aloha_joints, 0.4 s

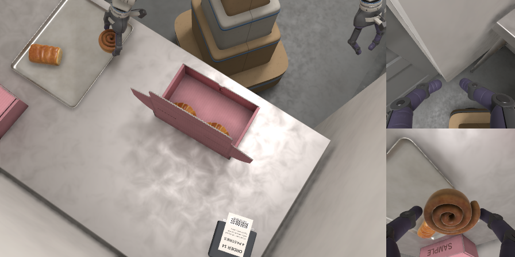R joints -19 -1 45 132 -10 -99 -31, 167 -537 128, 7 -39 -92, 100 -1 9, 82, tips 0 -51 146, 0 48 146. L joints 11 8 -28 106 29 -82 91, 462 212 129, 55 0 -84, 1 -100 0, 26, tips 0 22 146, 0 -21 146. Torso joints 666. Base. Camera 786 -468 1360, -21 7 -98, 33 94 -1
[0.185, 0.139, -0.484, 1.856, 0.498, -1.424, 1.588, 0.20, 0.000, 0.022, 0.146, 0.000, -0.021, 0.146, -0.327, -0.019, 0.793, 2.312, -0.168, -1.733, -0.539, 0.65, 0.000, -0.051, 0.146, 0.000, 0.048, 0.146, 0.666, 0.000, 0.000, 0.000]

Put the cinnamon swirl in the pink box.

[0.184, 0.138, -0.483, 1.856, 0.497, -1.423, 1.588, 0.21, 0.000, 0.022, 0.146, 0.000, -0.021, 0.146, -0.293, 0.146, 0.421, 2.299, -0.381, -1.813, -0.118, 0.53, 0.000, -0.047, 0.146, 0.000, 0.042, 0.146, 0.666, 0.000, 0.000, 0.000]
